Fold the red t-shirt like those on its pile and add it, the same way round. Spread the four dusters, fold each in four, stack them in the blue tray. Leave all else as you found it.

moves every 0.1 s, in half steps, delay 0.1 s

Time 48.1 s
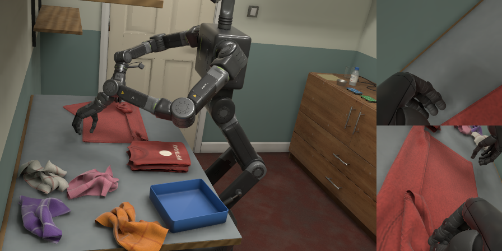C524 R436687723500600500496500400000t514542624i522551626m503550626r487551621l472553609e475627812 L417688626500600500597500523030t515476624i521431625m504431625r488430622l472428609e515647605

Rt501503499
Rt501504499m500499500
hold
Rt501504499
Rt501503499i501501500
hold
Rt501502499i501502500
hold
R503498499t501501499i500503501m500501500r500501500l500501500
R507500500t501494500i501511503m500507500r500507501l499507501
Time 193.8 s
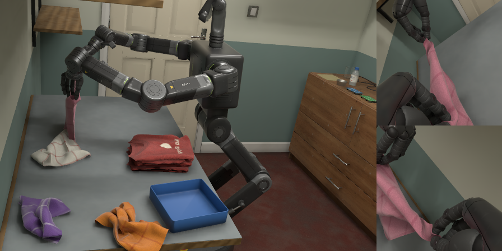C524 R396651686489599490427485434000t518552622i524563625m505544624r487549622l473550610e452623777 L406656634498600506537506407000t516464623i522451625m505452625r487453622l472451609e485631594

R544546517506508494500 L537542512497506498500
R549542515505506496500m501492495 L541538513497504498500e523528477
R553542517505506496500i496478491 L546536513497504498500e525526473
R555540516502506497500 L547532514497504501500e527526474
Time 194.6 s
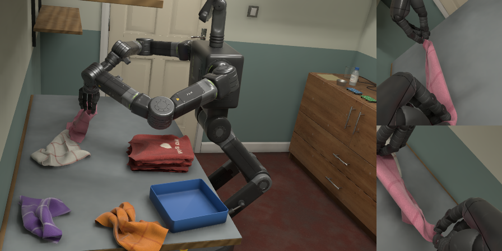C524 R416667692494600495420492440000t517555620i521566626m504541623r487549622l473550610e457629785 L422671639499600501532502405000t516464623i522451625m505452626r487453622l472451609e494641585

R554534515505504496500t503525483 L545528510498504499500
R552534514502504497500 L545526510
R550532513502504497500e511508516 L543526509
R547530514502502497500 L542524508500502500500
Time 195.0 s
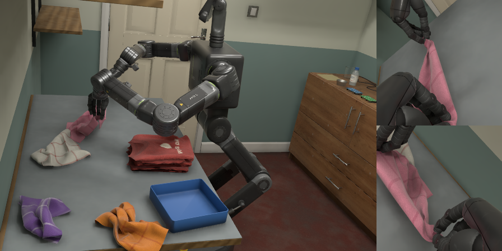C524 R427675695496600497418495443000t517556620i521566626m504541623r487549622l473550610e461633789 L432677642500600500530500405000t516464623i522451625m505452626r487453622l472451609e501647581

R547528511502502497500 L540522507
R546526513502502497500 L538522506500504500500
R544524512504502498500 L535520507
R541522510504502498500 L534518506
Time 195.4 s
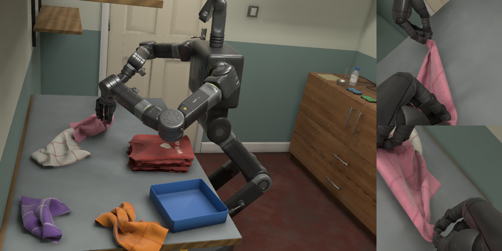C524 R437681697498600499417498444000t517556620i521566626m504541623r487549622l473550610e463635791 L440682644499600500528500404000t516464623i522451625m505452626r487453622l472451609e506650578

R537520508 L532514505
R534518509501502498500 L530514504498502499500
R530516508501502498500 L526512504
R519510507 L515506502
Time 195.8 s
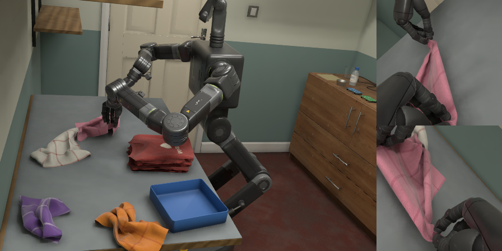C524 R443685699499600499417499445000t517556620i521566626m504541623r487549622l473550610e464637792 L445685645500600500527500404000t516464623i522451625m505452626r487453622l472451609e509652577

hold
L501498498
hold
R502498501
hold
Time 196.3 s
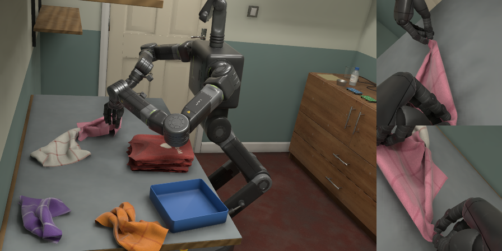C524 R444686699500600500417500445000t517556620i521566626m504541623r487549622l473550610e465638792 L446686645500600500527500404000t516464623i522451625m505452626r487453622l472451609e510652576

hold
R506496501 L515492502
R509496501 L531486507
R511494502 L539484509
R512494503 L539484509e516492484
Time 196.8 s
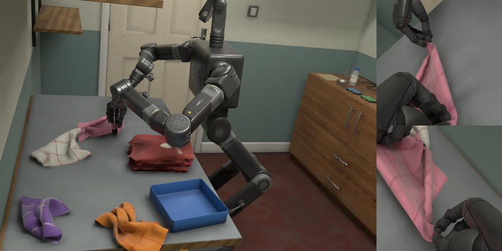C524 R446685699500600500417500445000t517556620i521566626m504541623r487549622l473550610e465638792 L451684646500600500527500404000t516464623i522451625m505452626r487453622l472451609e513652574

R511496502 L536486510e514492485
R508496502503500499500 L533488510
R506496501 L529492510
R504496500 L524494507
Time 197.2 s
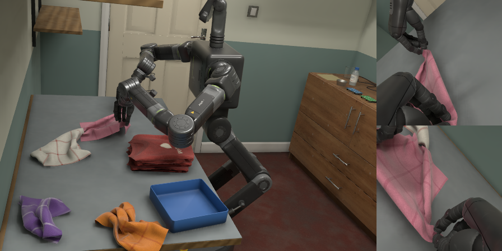C524 R447685700500600501417500445000t517556620i521566626m504541623r487549622l473550610e465638792 L458682649500600500527500404000t516464623i522451625m505452626r487453622l472451609e515651572

R504498500 L519494504
L511496504
R498504499 L501506503
R494512499 L490514501501502498500
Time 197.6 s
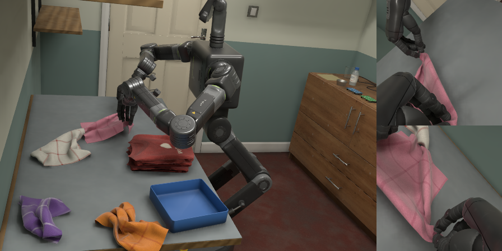C524 R448685699500600501417500445000t517556620i521566626m504541623r487549622l473550610e465638792 L460682649500600500527500404000t516464623i522451625m505452626r487453622l472451609e516651572

R492520498 L480522498
R490522497 L477524496
R490520497e499502497 L475524495
R490516497 L477522496
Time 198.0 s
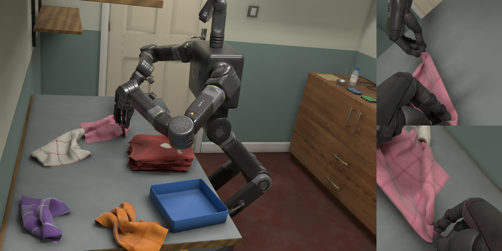C524 R445690699500600501417501445000t517556620i521566626m504541623r487549622l473550610e465640792 L455687649501600500526500404000t516464623i522451625m505452626r487453622l472451609e514653574

R492512498 L480520495
R494512499 L481520493
R494510499 L481516493
R494508499 L482514494
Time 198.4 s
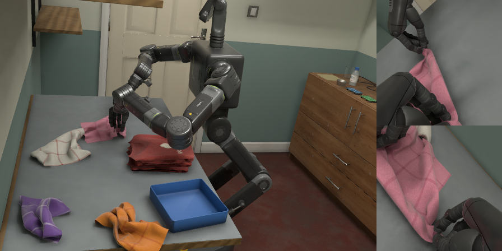C524 R444692698500600501417501445000t517556620i521566626m504541623r487549622l473550610e465640791 L451691648501600500526500403000t516464623i522451625m505452626r487453622l472451609e513654575

R494508499 L484512495
R496506500 L486510496
L493508496
hold
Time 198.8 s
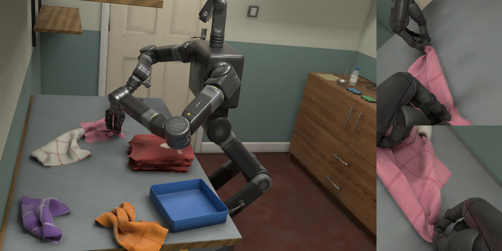C524 R442694698500600501417501445000t517556620i521566626m504541623r487549622l473550610e465641791 L447694647501600500526500403000t516464623i522451625m505452626r487453622l472451609e512655577

hold
hold
R498498499 L496500500
R494498499 L488500500
R490498497 L482498499
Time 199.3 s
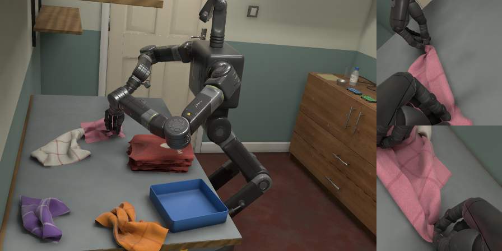C524 R442694698500600501417501445000t517556620i521566626m504541623r487549622l473550610e465641791 L447694647501600500526500404000t516464623i522451625m505452626r487453622l472451609e512655577

R489498496 L480498498501498503500
R489498496 L478498498
R490496497497500501500 L477498500
R492498498 L479496499
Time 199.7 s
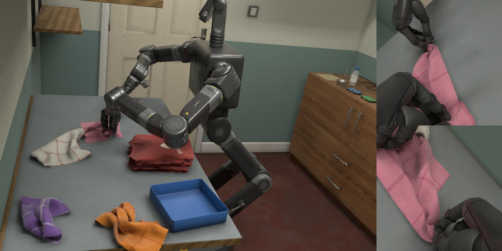C524 R440694697500600501417500445000t517556620i521566626m504541623r487549622l473550610e464641790 L442694647500600500527500404000t516464623i522451625m505452626r487453622l472451609e509655579

R492498498 L484498500
L491498499
hold
hold
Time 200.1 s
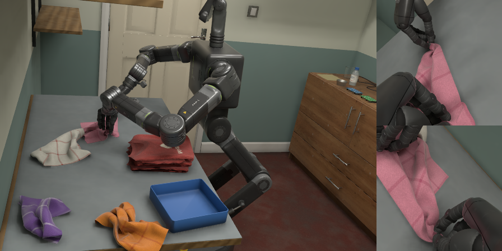C524 R438694697500600500417500445000t517556620i521566626m504541623r487549622l473550610e464641790 L439694647500600500527500404000t516464623i522451625m505452626r487453622l472451609e507655581

hold
Rt502520487i499478492m501498498r500502500l499502500 Lt504467483i497520490m500509494r500498500l500498501
R502498501t500500498i499489496m500511501r499511501l497510501 L503496499t502484493i499503497m499496498r500489501l498491501
R503496502t498475504i500502499m499526504r499523502l499520501 Lt500506500i500484500m500485500r499480500l499480501
Rt498469504i499506499m499530504r500519500l499520500 L502494501t500515501i500479500m502479500r500481500l500480500
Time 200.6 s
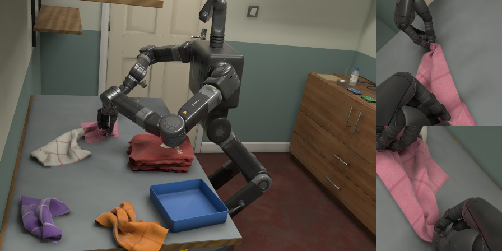C524 R438694697500600500417500445000t518555619i522566626m505545622r487555622l471556610e464641790 L439694647500600500527500404000t515463623i521449626m502449625r487447622l471446610e507655580

R503496502t497464504i499507500m500525502r501510499l502514499 Lt500520502i499478500m502482500r501485499l502484499
R503496502t499481501m500511499r501505498l502507499 L502494501t500513501i499488500m501488500r501492499
R503494502t499493500i500502500m500502499 Lt500504500i500496500m500495500l501496499
Rt500501500 L503496499498500499500i500501500r500498500
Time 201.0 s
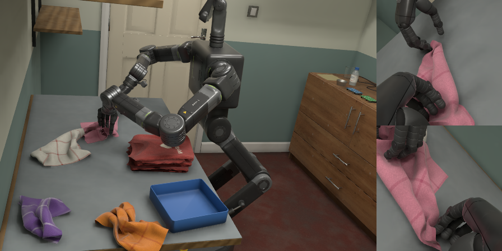C524 R438694697500600500417500445037t515520624i521572625m504573625r487570622l472574610e464641790 L439693647500600500527500404036t515479624i521427625m504429625r487429622l472427610e507655580

R501496503 L503496499
R501494503 L502492501l500499500
R497480501 L501480498
R495466501 L499466495
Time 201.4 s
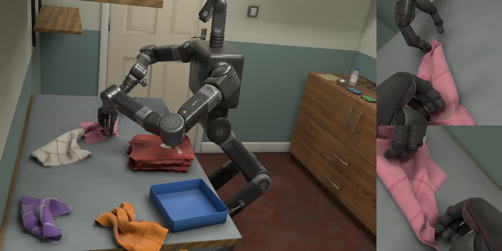C524 R438693698500600500417500445036t515521624i521573625m504573625r488572621l473575610e464640791 L439692647500600499527499404037t515479624i521428625m504427625r487427622l472425609e506654580

R492458502 L499458490
R490458501 L500458493
R491460499 L500458493
R493460500 L497460494
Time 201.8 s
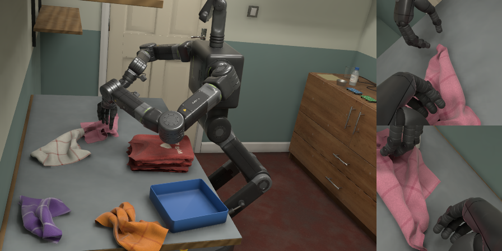C524 R436685698500600500417500445036t515521624i521573625m504573625r488572621l473575610e463637791 L439684645500600500527500404037t515479624i521428625m504427625r487427622l472425609e505651579

R497474501 L499474495
R500488500 L501488498
hold
hold
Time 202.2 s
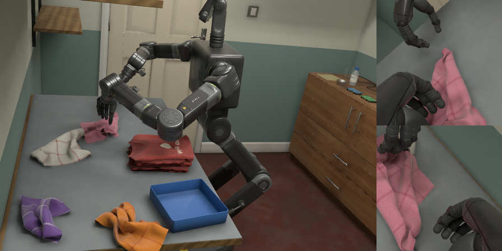C524 R435681698500600500417500445036t515521624i521573625m504573625r488572621l473575610e463635791 L438680644500600499527500404037t515479624i521428625m504427625r487427622l472425609e504649579

R493494491502492501500t500502500i500498500m500498500r500499500l500499500 L493494491t500502500i500498500m500498500r500498500l500498500
R486492485502484501500t500505500m500499500e491488492 L487490483
R477492480500478500500t500501500i500499500m500499500 L480486474
R477494477500476500500t500505500i500498500m500499500 L479486469
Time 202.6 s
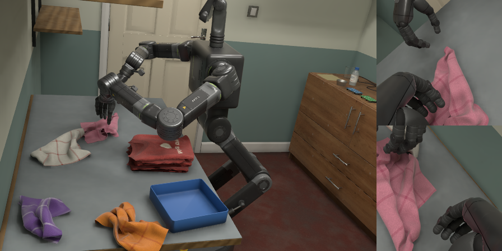C524 R433680696500600500422500437032t515524624i521571625m504571625r488572621l473574610e461634790 L436679641500600500527499404040t515481624i521426625m504426625r487425622l472423609e504648579

R476492474500472500500t500498500i500500501 L478484466502500501500
R475492471499470502500 L479484464
R473494470499468502500 L480488460
R473494468500466500500i500500499 L478488459500498500500
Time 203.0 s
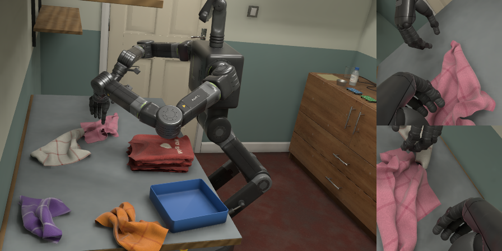C524 R427679690500600500437500422033t515523624i521571626m504570625r488572621l473574610e459633786 L431676634500600500527500404040t515481624i521426625m504425625r487425622l472423609e502646579

R474494466500466500500 L478490455
R473496463499464502500 L480494451
R473498463499462502500 L484498449
R476498462500462500500 L487498448e500484493
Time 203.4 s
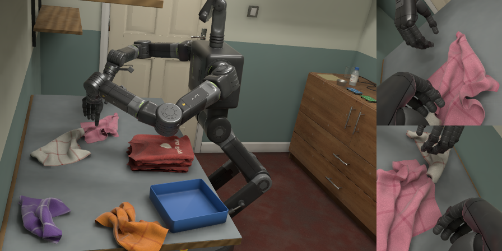C524 R421679683500600501459500409033t515522624i521571625m504570625r488572621l473574610e455632779 L426675624500600501528501404040t515481624i521426625m504425625r487425622l472423609e502644579

R477500461500462500500 L490500443
R478504459499462502500e480500447 L492502439500498500500
R481506458499462502500 L495504437
R482506459499464502500 L497504438
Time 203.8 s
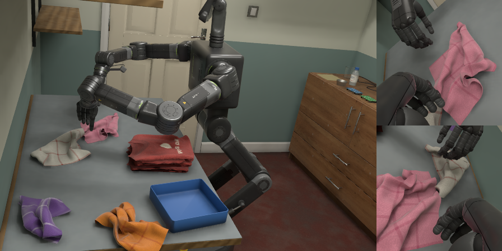C524 R416680674500600500484500401033t515522624i521571625m504570625r488572621l473574610e451632768 L424676612500600501529501404040t515481624i521426625m504425625r487425622l472423609e502641577

R484510460500464500500 L499508439
R485510463500464500500 L499508443499498502500
R486510464500466500500 L498510448
R487512467499470502500 L498512452
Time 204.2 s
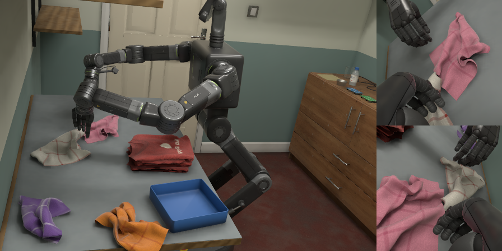C524 R412682666500600500509500400033t515522624i521571625m504570625r488572621l473574610e448635755 L423678600500600501529501404040t515481624i521426625m504425625r487425622l472423609e503640576

R489516472499472502500 L497514459
R489518475499476502500 L498518464
R492526479500480500500 L498526471
R494532483500486500500 L498532476
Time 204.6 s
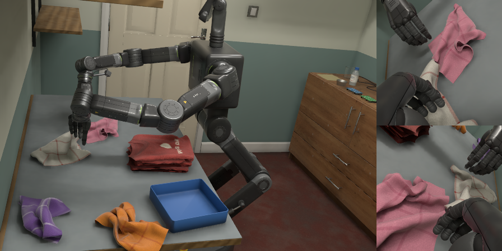C524 R410686661500600500525500403033t515522624i521571625m504570625r488572621l473574610e448636746 L422682593500600501529501404040t515481624i521426625m504425625r487425622l472423609e502640577

R496524491 L501524487
R499508497499498502500
hold
R502496504
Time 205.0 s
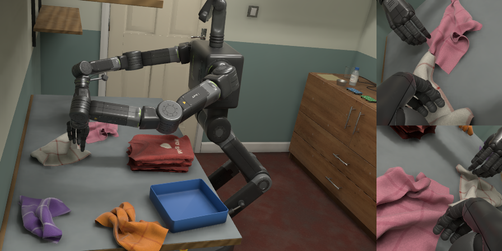C524 R409690659500600500530500404033t515522624i521571625m504570625r488572621l473574610e448638740 L422686590500600501529501404040t515481624i521426625m504425625r487425622l472423609e502641578

hold
hold
hold
R501498503 L499496502
R500496504
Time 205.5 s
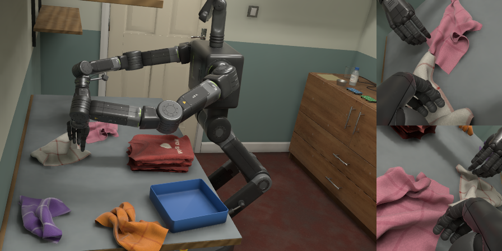C524 R409690659500600500529500404033t515522624i521571625m504570625r488572621l473574610e448638740 L422686590500600501530501404040t515481624i521426625m504425625r487425622l472423609e501641578

hold
L502498504
R502498501
hold
R502500504 L498500503
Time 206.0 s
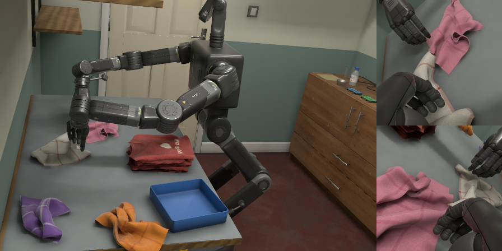C524 R409690659500600500529500404033t515522624i521571625m504570625r488572621l473574610e448638740 L422686590500600501529501404040t515481624i521426625m504425625r487425622l472423609e501641578

R503502506 L494506506
R504506509500498500500 L491512507498498499500
R504510509 L491518507
R504512509 L492520505
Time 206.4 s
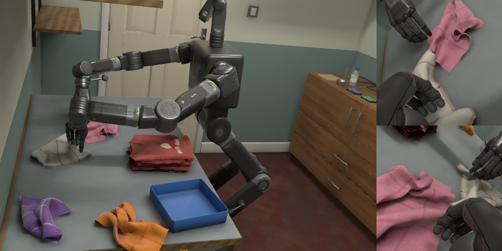C524 R409691660500600500530500405033t515522624i521571625m504570625r488572621l473574610e448639741 L420689591500600500530500405040t515481624i521426625m504425625r487425622l472423609e499641580

R504512505 L496522502
R502512504 L499522502
R503512502 L502520501
R502508501 L501512503
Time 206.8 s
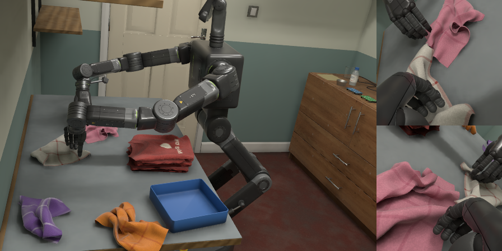C524 R409694661500600500530500405033t515522624i521571625m504570625r488572621l473574610e449641741 L419694591500600500530500405040t515481624i521426625m504425625r487425622l472423609e498643582

L501504503
R501500503
L503498502
hold
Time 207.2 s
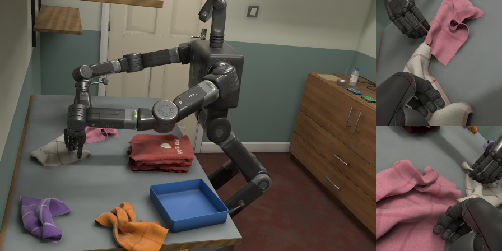C524 R409695661500600500530500405033t515522624i521571625m504570625r488572621l473574610e449641741 L419695591500600500530500405040t515481624i521426625m504425625r487425622l472423609e498643582

hold
hold
hold
R503496502
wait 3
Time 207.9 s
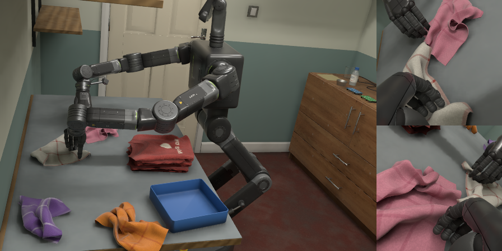C524 R410695661500600500530500405033t515522624i521571625m504570625r488572621l473574610e449641741 L419695591500600500530500405040t515481624i521426625m504425625r487425622l472423609e498643582

R502500504
R502502504 L501500503
R502504501 L501504503
R502504501 L502504504
R502506501 L503506502
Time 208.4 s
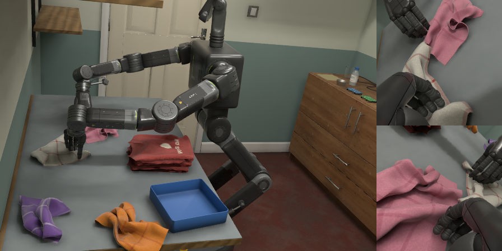C524 R410696661500600500530500405033t515522624i521571625m504570625r488572621l473574610e449641741 L419696591500600500530500405040t515481624i521426625m504426625r487425622l472423609e498643582

R502506504t500503500r500495500l500496500 L504506500
R502506504t500507499i500498500m500499500l500494500 L503506502
Rt501511498i500496499m500498499 Lm501500501
R502506501r500498500 L502506501
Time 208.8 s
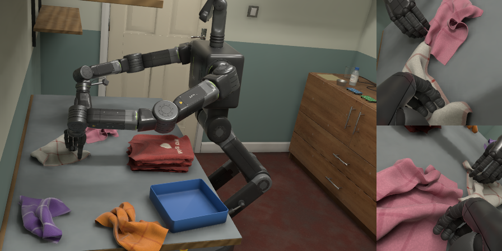C524 R410696661499600500530500405030t515525624i521569625m504570625r488567621l473569610e449641741 L419696591499600500530501405040t515481624i521426625m504426624r487425622l472423609e498643583

Rt501507499i500497500m500497500 Li501499500m501499501
Rt500504500i500500501m500499501r500499500
Rt500502500r500499500l500499500 Lm500498501
Rm500499500r500498500l500498500 Lm500498502
Rt500505499i500499500m500498500r500498500l500497500 Lt500498500i500502500m500501501r500503500l500503500
Rt501518496i500493498m500495499 Lt500496500i500504500m500504500r500505500l500505500
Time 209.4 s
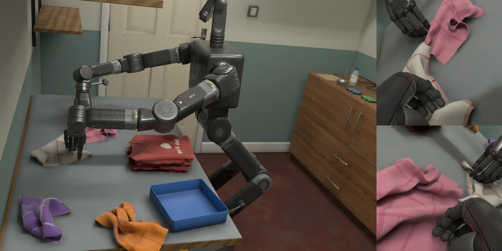C524 R409696661499600500530500405026t515526624i521567625m504568625r488565621l472567610e449641741 L419696591499600501530501405040t515481624i521426625m504427625r487425622l472423609e497643583

Rt503531489i499486496m500491498r500499500 Lm500505500l500505500
Rt504536484i499482494m500489496r500499500 Lt500496500i500504500r500505500l500505500
Ri499485495m501489497r500497500l500497500 Li500504500m500504500r500505500l500505500
R502504504t503519490i500486495m501491497r500496500 Lt500497500i500505500m500504500r500505500l500505500
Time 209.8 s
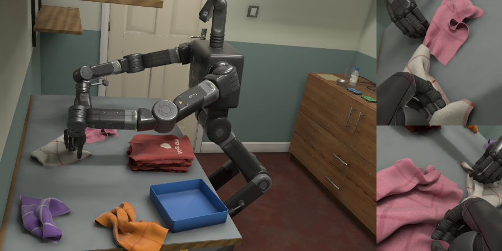C524 R410696661499600500530500405000t516546618i520559623m504562623r488563621l472565610e449642741 L419696591499600501530501405033t515477624i521429625m504430625r487431622l472430609e497643583

Rt503520490i500485495m501491498r500496500l500496500 Lt500497500i500505500r500505500l500505500
R501506503t503521489i500484494m500490497r500497500l500497500 Lt500496501i500506500m500504501r500505500l500505500
Ri499483494m500489497r500497500l500497500 Lt500496500i500506499m500504500r500505500l500505500
Rt503522488m500488496r500497500l500497500 Lt500496500i500507499m500505500r500505500l500505500
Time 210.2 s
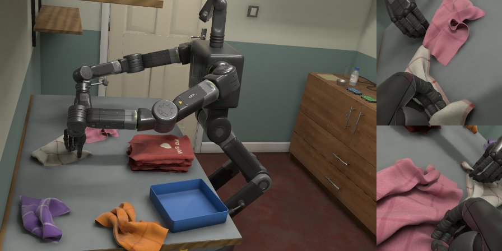C524 R409696661500600499530499405000t516547619i521559624m504562624r488559621l472560610e449642741 L419695592499600501530501405027t515474625i522432626m504432625r487437622l472436609e497643583

Ri499482494 Lt500494500i499507500m500501500r500505500l500505500
Rt504523487i500482493r500498500l500498500 Lr500505500l501505500
Rt504524486i501481492m501488495r500498500 Lt500495500i500505500m500499500r500505500l501505500
Rt504525486l500498500 Lt500494500i500508499r500506500l500505500
